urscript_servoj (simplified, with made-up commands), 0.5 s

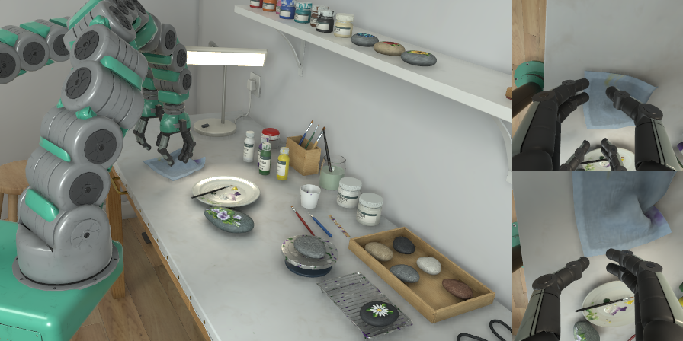R joints 31 12 -30 17 48 21 25, 669 -204 63, 5 -4 -100, 81 -58 6, 24, tips 0 -21 146, 12 20 147, -12 20 146. L joints -16 24 -5 5 3 29 168, 751 -95 65, -1 1 -100, 79 -61 -1, 24, tips 0 21 146, 12 -20 146, -12 -20 146. Camera -694 -693 697, 89 17 -42, 21 -98 7
right: servoj([0.5415, 0.2180, -0.5218, 0.3020, 0.8294, 0.3592, 0.4357])
right: rq_move(207)
right: set_thumb([0.000, -0.021, 0.146])
right: set_index([0.012, 0.020, 0.147])
right: set_middle([-0.012, 0.020, 0.146])
left: servoj([-0.2770, 0.4228, -0.0945, 0.0873, 0.0549, 0.5100, 2.9356])
left: rq_move(207)
left: set_thumb([0.000, 0.021, 0.146])
left: set_index([0.012, -0.020, 0.146])
left: set_middle([-0.012, -0.020, 0.146])

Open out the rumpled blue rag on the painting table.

right: servoj([0.4852, 0.2510, -0.4929, 0.3159, 0.7643, 0.3199, 0.4610])
left: servoj([-0.2798, 0.4373, -0.0989, 0.1015, 0.0410, 0.4773, 2.9376])
left: rq_move(208)
left: set_index([0.012, -0.020, 0.147])
left: set_middle([-0.012, -0.020, 0.147])
